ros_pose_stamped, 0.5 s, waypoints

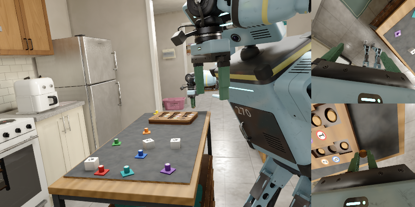R 27 -770 924, -2 -1 -100, -63 -78 2, 23. L 421 264 1187, 0 0 -100, 0 -100 0, 110. Base. Camera 691 778 1275, -23 -96 -18, -96 25 -10
right_pose: {position: {x: 0.0274, y: -0.7698, z: 0.9241}, orientation: {x: 0.943, y: -0.334, z: -0.005, w: 0.009}}
right_gripper: {position: 0.0229}
left_pose: {position: {x: 0.4212, y: 0.2637, z: 1.1871}, orientation: {x: -1.000, y: -0.001, z: 0.000, w: 0.000}}
left_gripper: {position: 0.1100}
base: {forward: 0.0000, left: 0.0000, turn_left: 0.000}

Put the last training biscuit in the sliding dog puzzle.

right_pose: {position: {x: 0.1039, y: -0.7087, z: 0.9169}, orientation: {x: 0.944, y: -0.330, z: -0.001, w: 0.003}}
right_gripper: {position: 0.0200}
left_pose: {position: {x: 0.4212, y: 0.2638, z: 1.1880}, orientation: {x: -1.000, y: -0.001, z: 0.000, w: 0.000}}
base: {forward: 0.0002, left: 0.0003, turn_left: 0.000}
